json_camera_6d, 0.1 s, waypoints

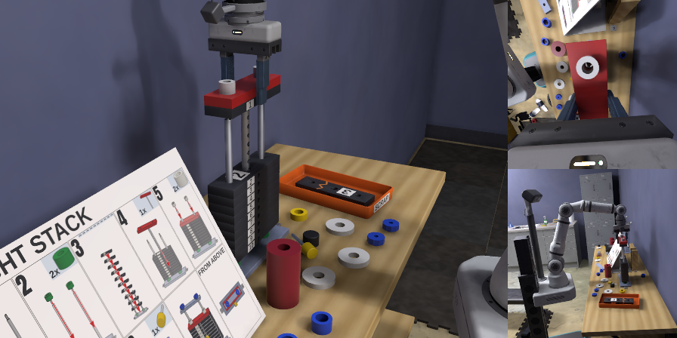R -14 -125 935, 1 92 39, -89 -17 42, 50. Camera 1378, 0 -92 -39
{"arm": {"position": [-0.014, -0.125, 0.935], "rotation": [-0.452, 0.352, -0.820, -0.892, -0.173, 0.418], "gripper": 0.050}}

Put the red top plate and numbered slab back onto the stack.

{"arm": {"position": [-0.013, -0.121, 0.936], "rotation": [-0.455, 0.350, -0.819, -0.891, -0.175, 0.420], "gripper": 0.040}}
